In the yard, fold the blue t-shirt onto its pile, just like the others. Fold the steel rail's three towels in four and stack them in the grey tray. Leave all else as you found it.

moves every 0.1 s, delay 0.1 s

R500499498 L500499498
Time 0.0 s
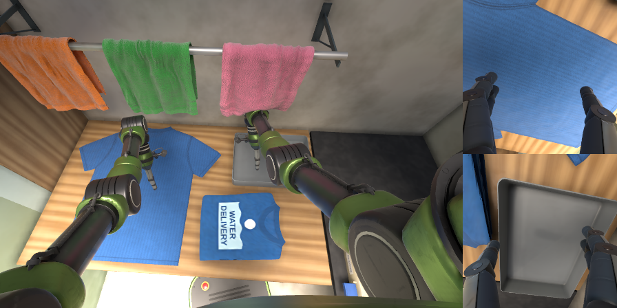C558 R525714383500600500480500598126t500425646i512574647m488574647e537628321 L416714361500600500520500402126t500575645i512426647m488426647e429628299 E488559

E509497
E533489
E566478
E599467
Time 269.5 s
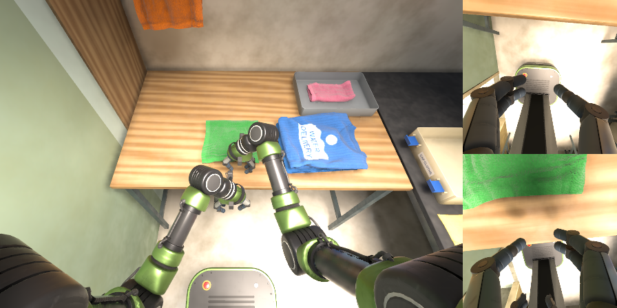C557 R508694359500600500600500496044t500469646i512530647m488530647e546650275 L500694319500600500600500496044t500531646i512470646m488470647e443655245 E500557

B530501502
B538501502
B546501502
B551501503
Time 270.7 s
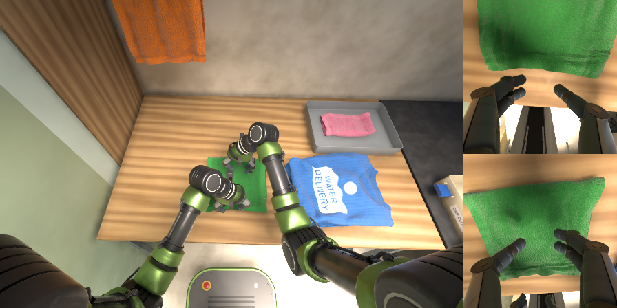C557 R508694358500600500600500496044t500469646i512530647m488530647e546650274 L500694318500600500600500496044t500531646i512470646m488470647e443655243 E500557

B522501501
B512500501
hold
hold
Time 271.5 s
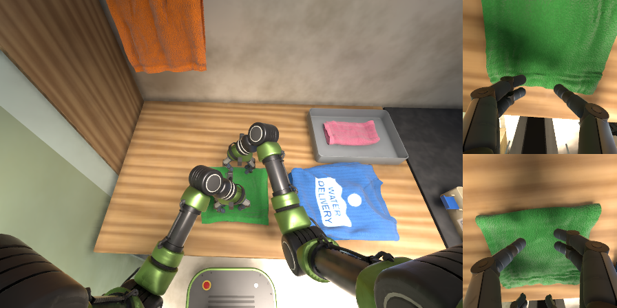C557 R508694359500600500600500496044t500469646i512530647m488530647e546650276 L500694319500600500600500496044t500531646i512470646m488470647e443655245 E500557

hold
hold
hold
hold
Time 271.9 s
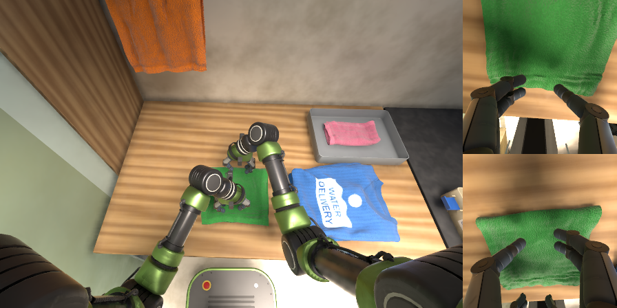C557 R508694359500600500600500496044t500469646i512530647m488530647e546650275 L500694319500600500600500496044t500531646i512470646m488470647e443655244 E500557

hold
hold
R499507500t500498500i500503500m500502500 L502507499t500502500i500497500m500497500
R497514500 L504514499
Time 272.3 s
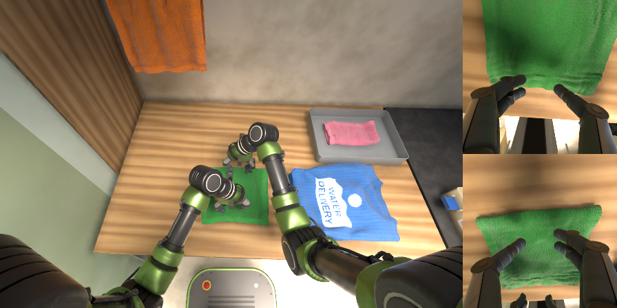C557 R508694359500600500600500496044t500469646i512530647m488530647e546650275 L500694319500600500600500496044t500531646i512470646m488470647e443655244 E500557

R496521501t500498500i500502500 L506521499t500502500i500498500m500498500
R495524502 L506524499
R495524502 L506524500
R496523502 L506523500
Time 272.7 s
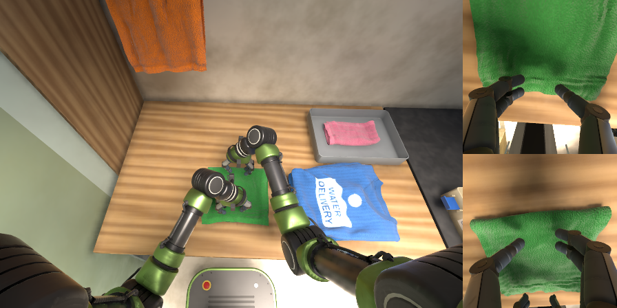C557 R507700359500600500600500496048t500467646i512532647m488532647e546650275 L501700319500600500600500496048t500533646i512468646m488468647e443655244 E500557

R497520501 L504519499
R499516500 L502516499
R500511499 L501512499
R500508498 L500508499
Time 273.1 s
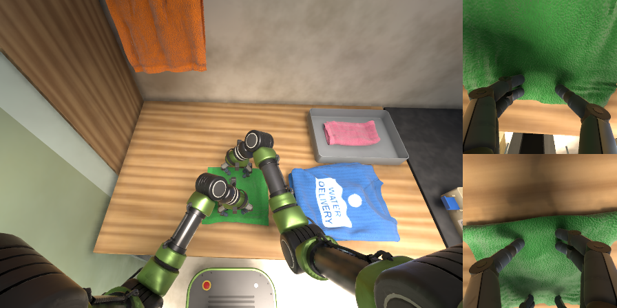C557 R506707360500600500600500496048t500467646i512532647m488532647e546649276 L503706319500600500600500496048t500533646i512468646m488468647e443655244 E500557

hold
Rm500501500
L500502499
hold
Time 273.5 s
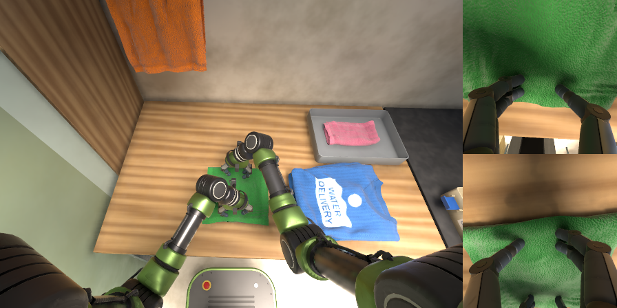C557 R505708360500600500600500496048t500467645i512532646m488532646e546649276 L503708319500600500600500496048t500533645i512468646m488468646e443655245 E500557

Lt500501500
hold
Rt500502500i500499500m500499500 Lt500498500i500501500m500501500
Rt500506499i500496500m500495500 Lt500493499i500505500m500505500
Rt500510498i500493499m500493499 Lt500489498i500508499m500508499
Rt500510498i500492499m500492499 Lt500489498i500509499m500509499
Rt500511497i500490498m500490498 Lt500489497i500510498m500510498
Rt500507499 Lt500494499i500507499m500507499
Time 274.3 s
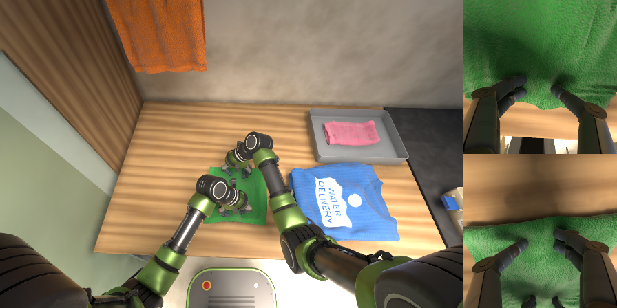C557 R506708360500600500600500496036t500475644i512528646m488527646e546649276 L503708319500600500600500496034t500524644i512473646m488473646e443655245 E500557

Rt500505499i500494499
R500501499t500501501i500497501m500497501 Lt500500501i500502501m500502501
Rt500501501i500498501m500498501
Lt500501501
